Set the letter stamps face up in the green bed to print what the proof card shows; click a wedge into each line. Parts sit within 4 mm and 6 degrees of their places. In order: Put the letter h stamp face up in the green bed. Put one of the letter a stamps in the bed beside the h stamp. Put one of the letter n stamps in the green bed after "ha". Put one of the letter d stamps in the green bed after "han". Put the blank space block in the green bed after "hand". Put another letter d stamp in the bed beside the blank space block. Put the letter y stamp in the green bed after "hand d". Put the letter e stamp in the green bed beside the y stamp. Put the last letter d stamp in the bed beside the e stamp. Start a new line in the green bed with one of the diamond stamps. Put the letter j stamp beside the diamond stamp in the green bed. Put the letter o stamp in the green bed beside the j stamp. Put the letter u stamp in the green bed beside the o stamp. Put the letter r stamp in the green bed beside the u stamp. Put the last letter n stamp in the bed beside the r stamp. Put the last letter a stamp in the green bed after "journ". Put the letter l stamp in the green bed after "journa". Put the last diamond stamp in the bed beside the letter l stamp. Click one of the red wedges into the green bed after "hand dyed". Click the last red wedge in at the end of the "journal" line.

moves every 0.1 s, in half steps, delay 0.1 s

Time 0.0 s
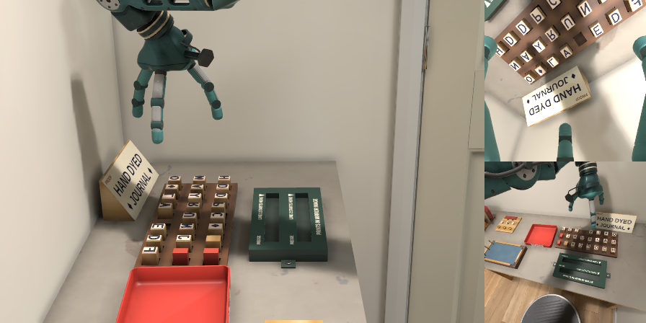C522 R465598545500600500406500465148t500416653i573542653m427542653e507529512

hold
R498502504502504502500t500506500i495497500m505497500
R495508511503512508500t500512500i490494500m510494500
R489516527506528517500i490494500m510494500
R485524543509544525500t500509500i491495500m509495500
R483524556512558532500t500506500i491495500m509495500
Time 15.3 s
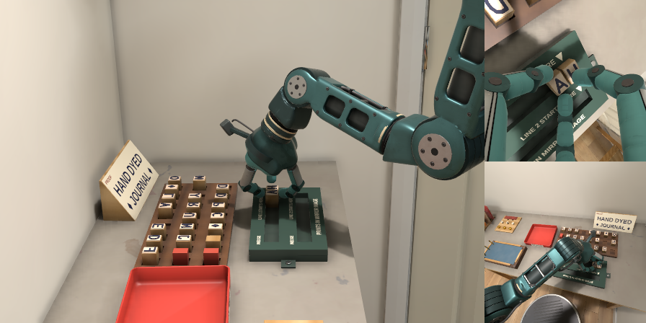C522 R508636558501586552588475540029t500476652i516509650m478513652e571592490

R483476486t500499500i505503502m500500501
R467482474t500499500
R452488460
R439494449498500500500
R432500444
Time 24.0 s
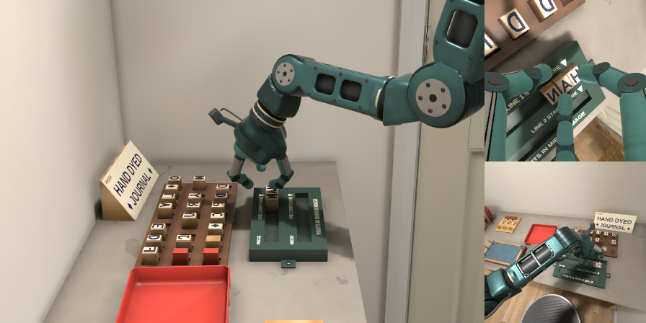C522 R502631558501586551588475540034t500474652i522512652m478513653e567572492

R433502543
R443508538498502500500
R461514526
R474518515
R487514507
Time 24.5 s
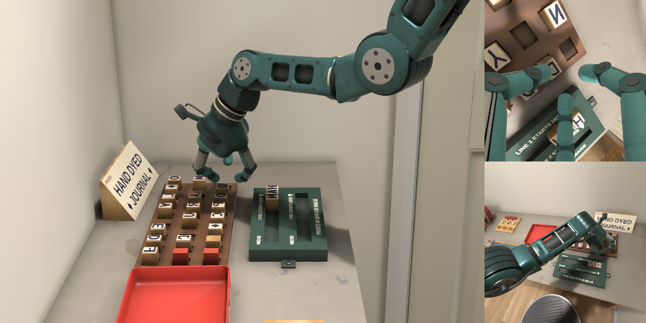C522 R487633567502587550588475540035t500474652i522513652m478513653e551564505

hold
hold
hold
R500510500
R498522500
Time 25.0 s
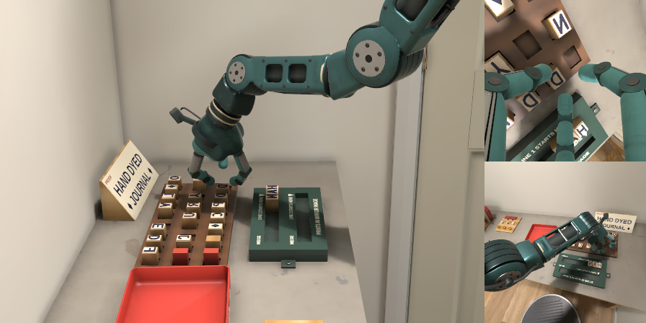C522 R485635568502587550588475540035t500474652i522513652m478513653e549562506

R498524500
R498518498t500503500i498499500m503498500
R500512498t500509500i493496500m508495500
R500506500t500505500i497498500m503498499
Rt500504498i494497498m506496497
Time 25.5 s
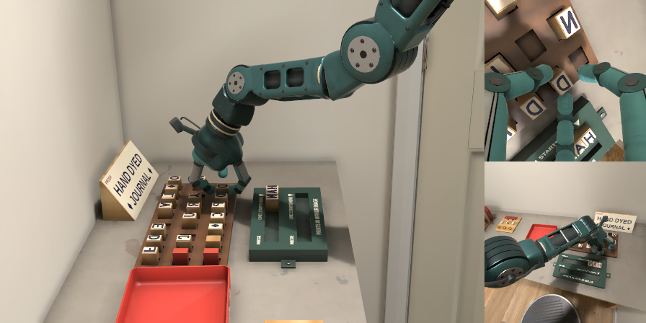C522 R485640568502587550588475540030t500477653i520512652m480511653e547561508

Rt500504497i495497497m507496496
Rt500506497i494496497m509495496
R500498500
R500486500m508496497
R502472498
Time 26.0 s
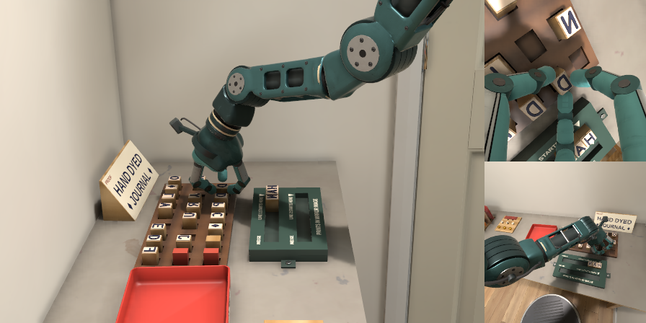C522 R484640569502587550588475540021t500479652i513507649m482510652e547561508

R509458491
R518452482
R534462468
R548480453
R561496439
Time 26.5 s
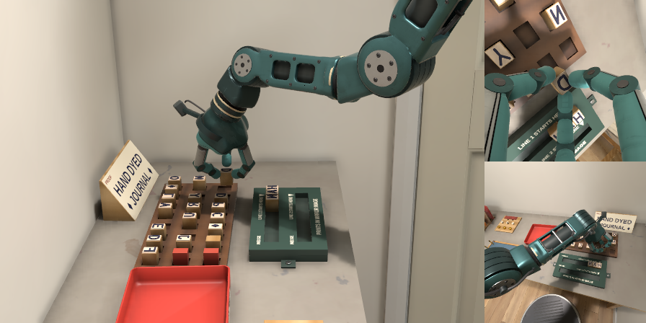C522 R488630565501587550588476540020t500479652i512507649m482510652e554566502

R568500433
R566500435
R556500446
R541508460
R525514477
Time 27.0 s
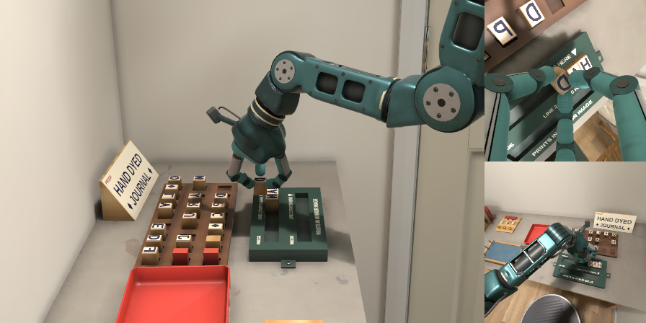C522 R504629549501587550588476540020t500479652i512507649m482510652e571574487

R511518489
R504518496
R500512500
hold
hold
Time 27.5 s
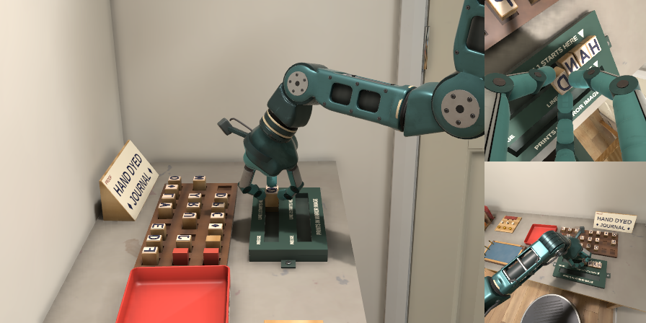C522 R508633546502587550588475540020t500479652i512507649m482510652e575574484

hold
R496506502502498484500
R492514503501498470500
R491514505501498472500
R494512503500500484500
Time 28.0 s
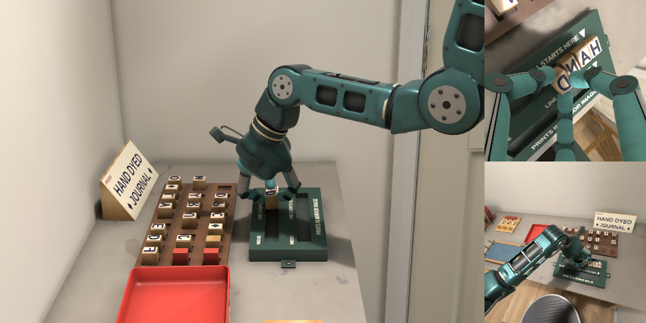C522 R507635546513585551584464540020t500479652i512507649m482510652e571574487

R498508502500500500500
R500504500501500512500
R508506499501500522500
R510506499501500528500
R510508501501500522500
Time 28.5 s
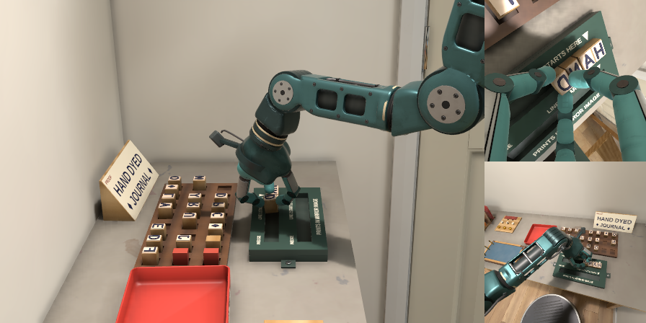C522 R507637547507586551586469540020t500479652i512507649m482510652e571574487

R506508505t500505499m505496498
R501506506502500504500t500502499m502499499
R499504508500500502500t500499500i501500500m499500500
Ri501501500m499501500
Rt500498500i502501500m499501500
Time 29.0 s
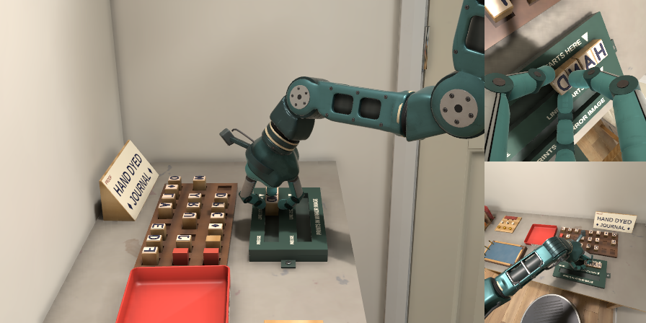C522 R508638548500586552588476540022t500478652i512507649m481511653e575574485

Rt500498499i503502500m498501499
R500498500t500497499
R500486500t500498500i503502501m498501500
R500472498i505503502
R495470491i506503503
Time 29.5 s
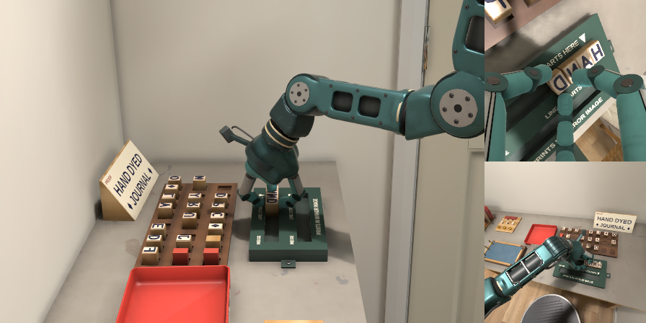C522 R508636548500586551588476540029t500474652i515509650m479512652e575574485

R486476482i505503502
R472482465i504502501
R457488451498500498500
R447494436
R444498429
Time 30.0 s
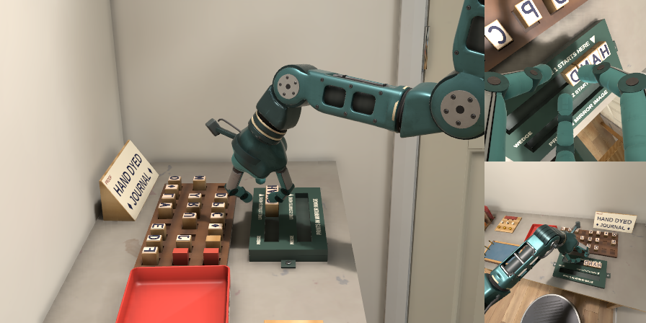C522 R501631540501586551588475540034t500474652i522512652m478513652e574574484

R442500423498500500500
R442500425
R445504431498500500500
R452508442
R467516458498500500500
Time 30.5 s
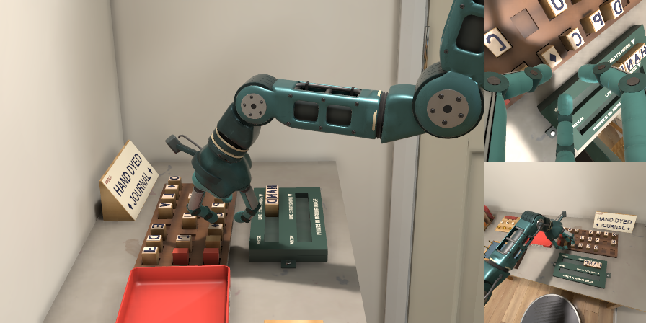C522 R487632521502586550588475540034t500474652i522513652m478513652e566573483

R479520473
R489514487
hold
hold
hold
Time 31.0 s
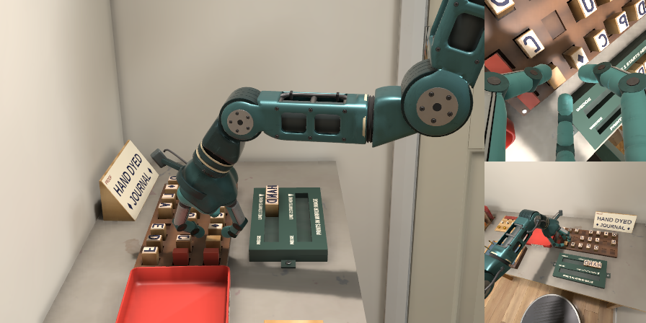C522 R483635516502587550588475540034t500474652i522513652m478513652e562572482

R498512502
R496522502500502500500
R498522502
R498516500t500502500i499499500m502499500
R500512500t500508500i494496500m507496500
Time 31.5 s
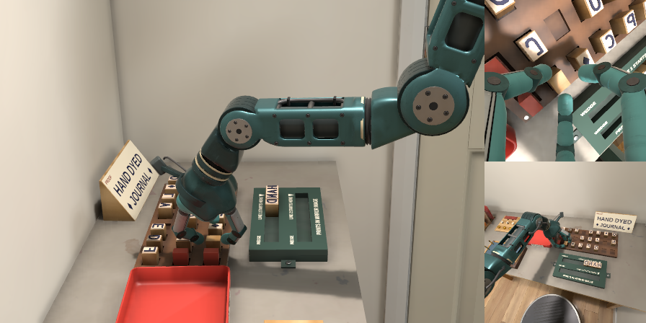C522 R482639516502587550588475539034t500474652i522513652m478513652e561572482

R500508500t500507500i495497500m505497500
Rt500503499i495497499m505497498
Rt500503497i496498497m507496496
Rt500503498
R500498500t500507498i495497498m508496497
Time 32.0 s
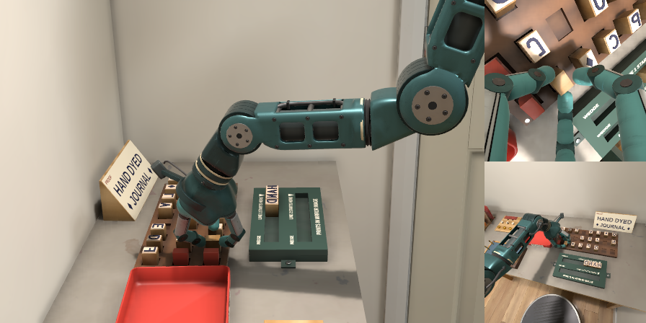C522 R482640516502587550588475540024t500478652i516509651m482510652e560572482

R500486500
R502472500
R509456507
R520450518
R536462536
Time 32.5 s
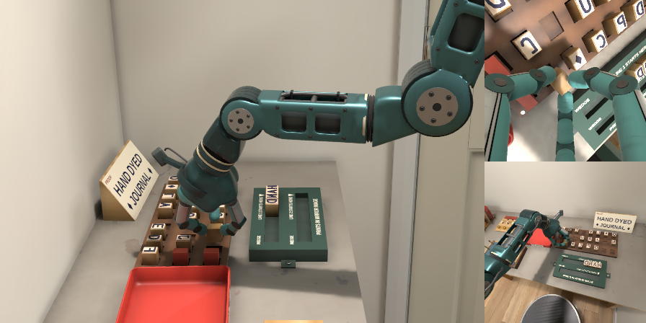C522 R483633517502587550588476540020t500479652i511506649m482510652e562572482

R552482552
R569494566
R574498573
R570500570
R561502561
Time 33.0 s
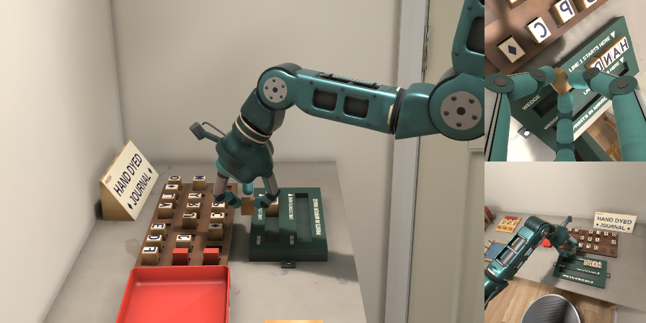C522 R499629533502587549588476540020t500479652i511506649m482510652e572574483

R545506543
R529514527
R513518512
R504518504
R500512500
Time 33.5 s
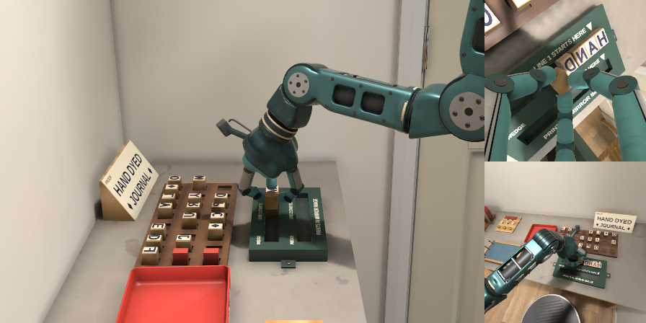C522 R508632541502587549588475540020t500479652i511506649m482510652e577575482

hold
hold
hold
R496506504500498484500
R491512507499498470500
R489512507499500472500
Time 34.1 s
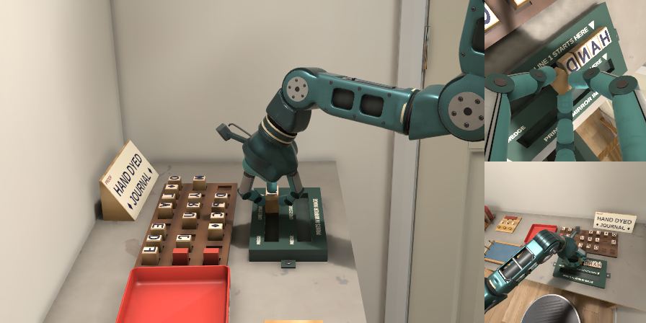C522 R508634541505587550587472540020t500479652i511506649m482510652e575574483

R494510503500500484500
R496508500500500500500
R500504500501500512500
R508504499501500522500
R510508499501500528500
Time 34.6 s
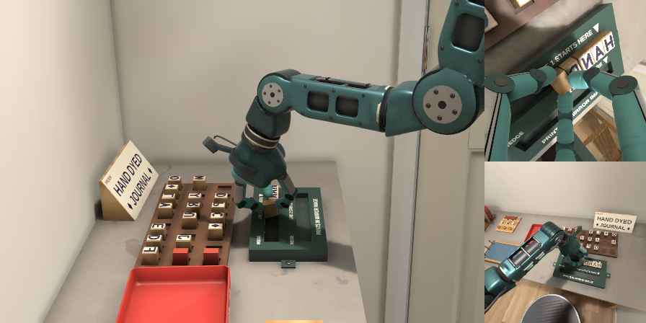C522 R506636542514586550584463540020t500479652i511506649m482510652e570573486

R508510501499500522500
R506508505501500510500t500504499m506496498
R501506508502500504500t500501499m502499499
R501504508t500499500m499500500
Rt500499500i501501500m499501500
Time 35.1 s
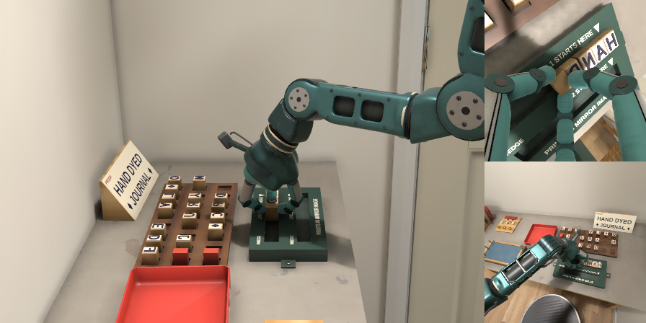C522 R508638543501586550588476540020t500479653i511506649m482511653e576575483

Rt500498500i502501500m498501500
R500500500t500498500i503502501
R500498500t500497499i504502500m497502499
R500486500t500498500i505503501m498501500
R500472500i506504502
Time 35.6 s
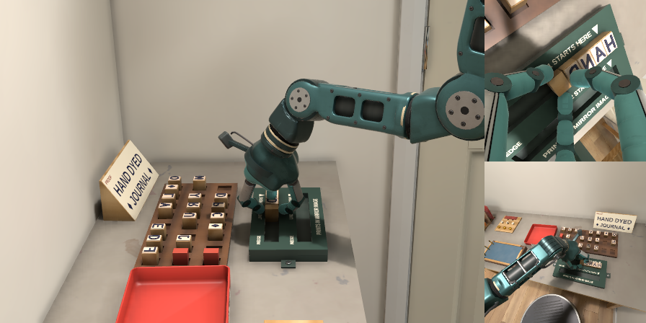C522 R508638544500586550589476540026t500476652i514508649m479512653e576575483

R493468505i506503502
R483474512i505503502
R465482522
R450490531500500498500
R437494539
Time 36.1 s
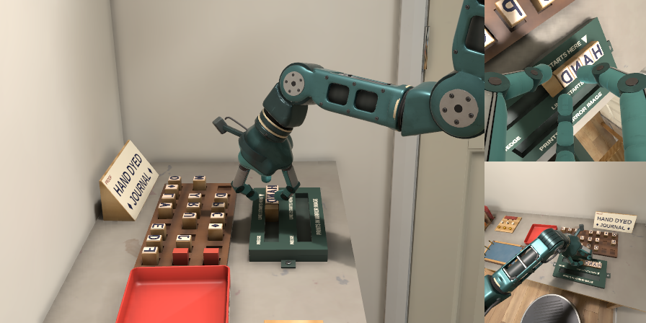C522 R504632546500586550589476540034t500474653i521512652m478513653e573574485

R429498542498500498500i501501501
R433502541
R444508534
R461516524
R474518515
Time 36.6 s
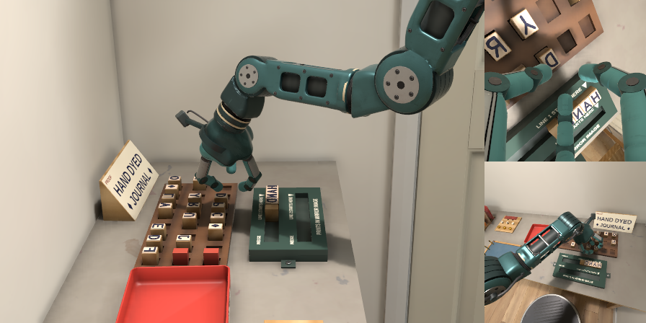C522 R488632556502587550588475540035t500474653i522513653m478513653e556568497

R489514507
hold
hold
hold
R498510500
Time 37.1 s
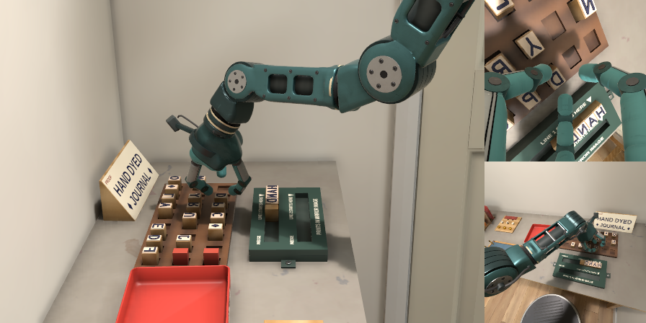C522 R484635558502587550588475540035t500474653i522513653m478513653e552566500

R498520502
R498522500
R498518500500502500500t500503500i497498500m503498500
R498512500t500509500i492496500m508495500
R500506500500500500500t500502499i498499499m502499499
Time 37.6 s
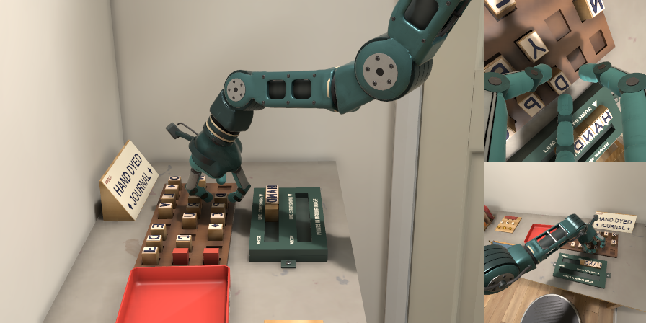C522 R484639558502587550588475540034t500475653i522513653m478513653e551565500

Rt500505498i493496497m507496497
Rt500505498i494497497m507496496
R500502500t500506498
R500498500
R500486500
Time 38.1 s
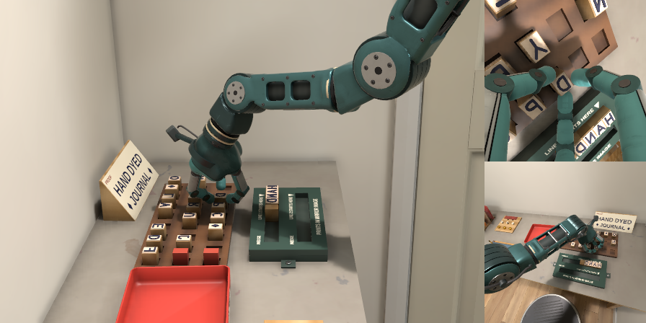C522 R484640558502587550588475540022t500479652i513508650m482511652e550565501

R502472498
R509458493
R518452482
R534462468
R548480453
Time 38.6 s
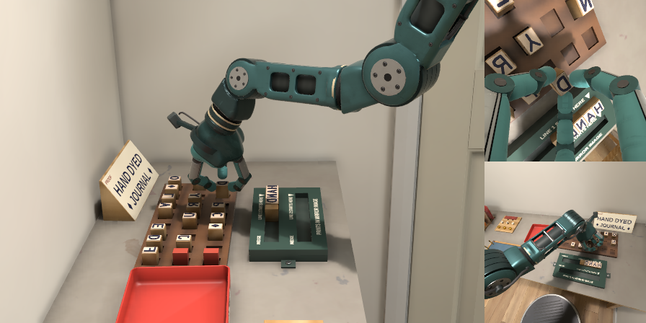C522 R486632556502587550588475540021t500479652i512507650m482511652e554567498

R561494441
R568500435
R566502437
R556502446
R541506462
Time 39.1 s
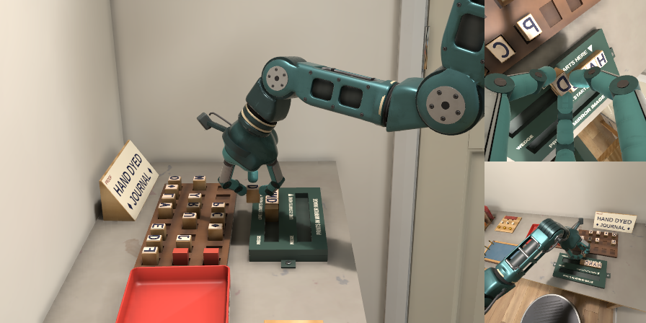C522 R501629542502587550588475540021t500479652i512507650m482511652e572574485

R527514477
R511518489
R502518496
R500512500
hold
